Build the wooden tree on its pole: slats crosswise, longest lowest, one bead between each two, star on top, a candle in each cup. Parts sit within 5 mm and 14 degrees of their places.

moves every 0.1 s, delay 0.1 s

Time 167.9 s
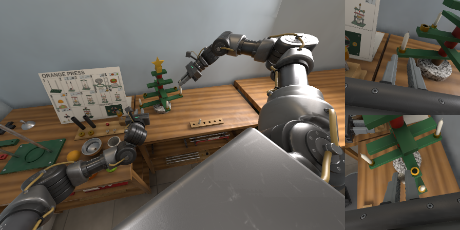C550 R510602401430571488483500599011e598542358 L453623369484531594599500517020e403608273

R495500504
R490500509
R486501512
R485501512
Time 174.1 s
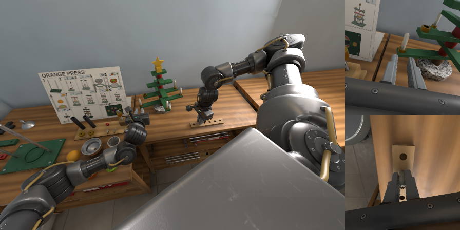C550 R541642360500600500458500591011e594544361 L453623369484531594599500517020e403607273

hold
R500498500500500500496
R500488500
R498478500
R489473500
R478473501
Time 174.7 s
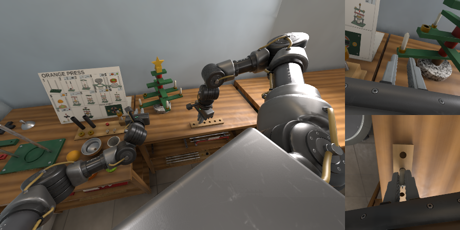C550 R541636360500600501458499591011e594541360 L453623369484531594599500517020e403607273

R463472503
R453469504
R447467503
R446467503
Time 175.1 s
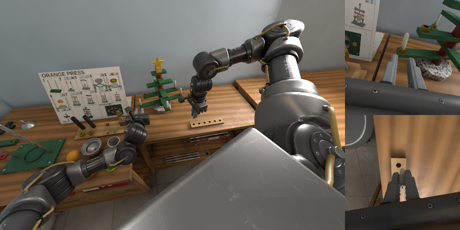C550 R523623361501600500458500591011e579532364 L453623368484531594599500517020e403607273

R446467503
R446467503e450468499
R446466503e450465494
R446466504e451468491
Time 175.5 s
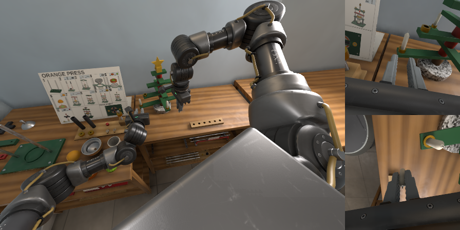C550 R504612362501600500458500591011e558520364 L453623368484531594599500517020e403607273

R446468505e452476490
R445471508
R445478515
R446487523
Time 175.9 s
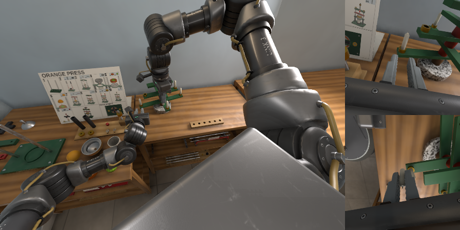C550 R482599365501600500458500591011e538512361 L453622369484531594599500517020e403607273

R452502531
R461514536
R475518532
R486516525
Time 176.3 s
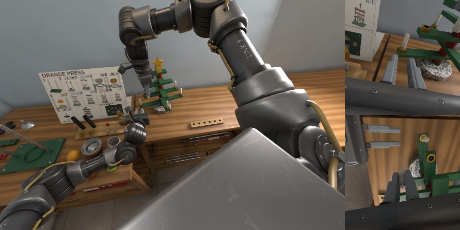C550 R465600377501600500458501591011e520516358 L453622369484531594599500517020e404607273

R495510513
R499504505
hold
hold
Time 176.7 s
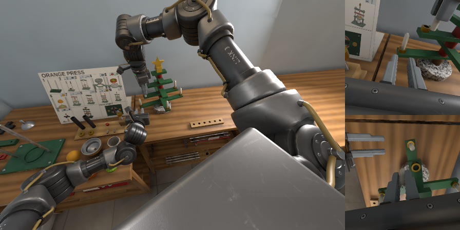C550 R462604382500600500458500591011e517519357 L453622369484531594599500517020e403607273

hold
R498500509
R495501518
R493503519
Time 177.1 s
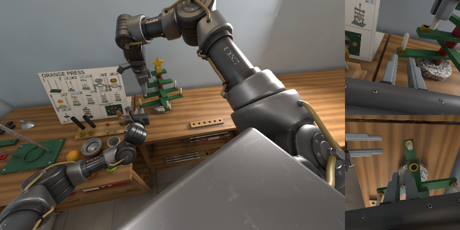C550 R461604387500600500458500591011e515520357 L453622369484531594599500517020e403607273

R494505515
R497505508
R500505503
R500505500
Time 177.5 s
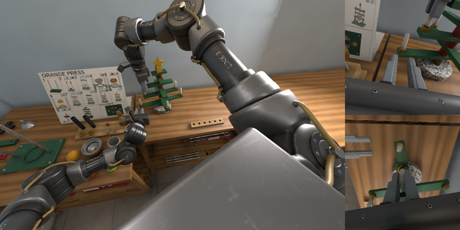C550 R460606389500600500458500591011e511522356 L453622369484531594599500517020e403607273

R500506499
R500508500
R500510500
R500510500
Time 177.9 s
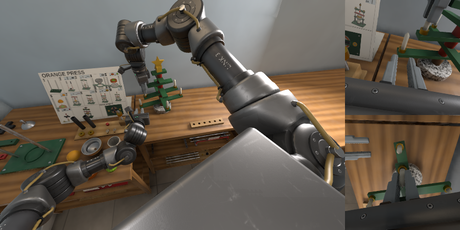C550 R460609389500600500458500591011e511524357 L453622369484531594599500517020e403607273

R500509500
R500509500
R501509500
R501509500
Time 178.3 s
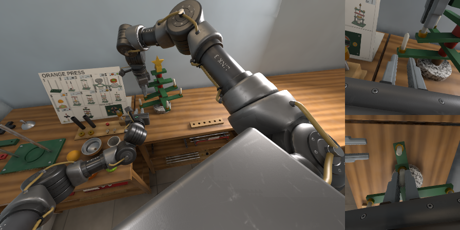C550 R459611389500600501458500591011e511526358 L453622369484531594599500517020e403607273

R500507500
hold
R500505500499500500500
hold
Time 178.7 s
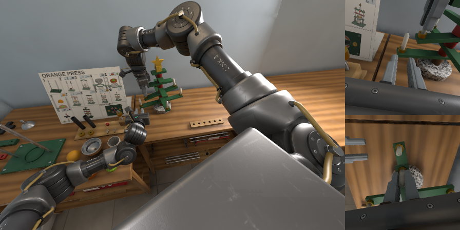C550 R459612389500600500458500591011e511526358 L453622369484531594599500517020e403607273

hold
hold
R501499501
R501495501
R501491501
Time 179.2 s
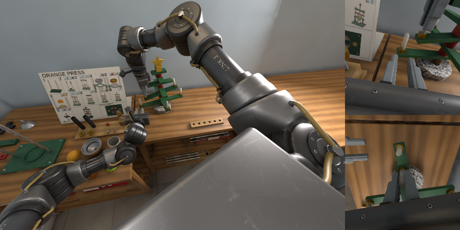C550 R459611389500600500458500591011e511526357 L453622369484531594599500517020e403607273

R501491501500500500510 L500500500
R501493500501500500509
hold
hold
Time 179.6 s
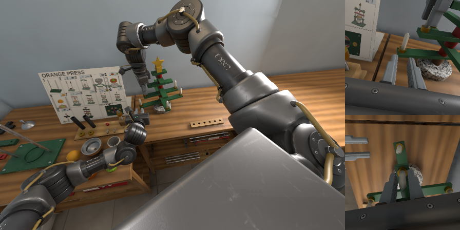C550 R460609389500600500458500591021e512524357 L453622369484531594599500517020e403607273

R500498500 L500499498500500500540
R500489500 L500494491499500500540
R500478499500500500540 L500487482498500500540
R497469494500500500540 L500480471497500500540
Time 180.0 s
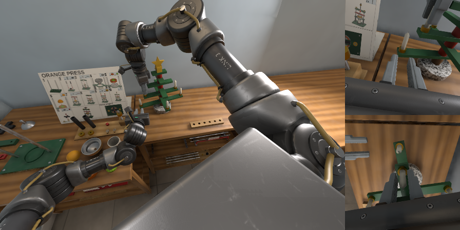C550 R460606389500600500458500591020e512521356 L453621366484532593599500517031e402605273

R495465488500500500540 L501476464496500499540e485442527
R492460482500500500540 L501475461495501499538e486408540
R490458477500500500540 L499475462495500500500e492397536
R489458474499500500529e493467477 L497478465495499500500e494418520
